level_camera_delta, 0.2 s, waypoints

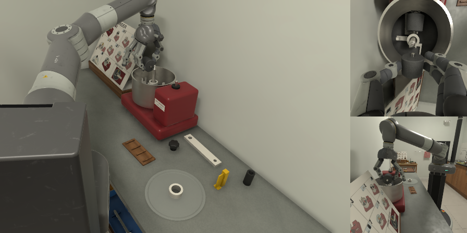R -71 446 1073, 8 99 6, -79 10 -61, 51, tips 0 -28 174, 30 49 178, 0 46 179, -30 110 165. Base. Camera 691, 7 57 82, 99 -12 0

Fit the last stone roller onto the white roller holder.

R501517502501501499485t500519493i500500500m500465491r500500500
